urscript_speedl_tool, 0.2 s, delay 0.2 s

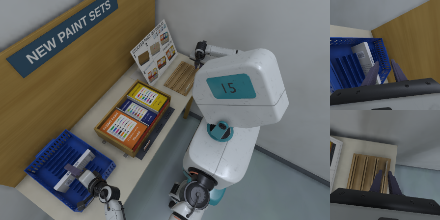R 299 974 958, 17 94 29, 86 0 -50, 22. L -378 865 190, -81 40 43, -26 -90 33, 45. Base. Camera 1057, 5 85 52, 100 -5 0

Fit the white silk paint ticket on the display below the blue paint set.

speedl(in_tool([0.037, 0.011, 0.087, 0.00, 0.00, 0.00]), a=5) # right
rq_move(212) # right
speedl(in_tool([0.000, 0.000, 0.000, 0.00, 0.00, 0.00]), a=5) # left
rq_move(166) # left
set_base([0.000, 0.000, 0.00])
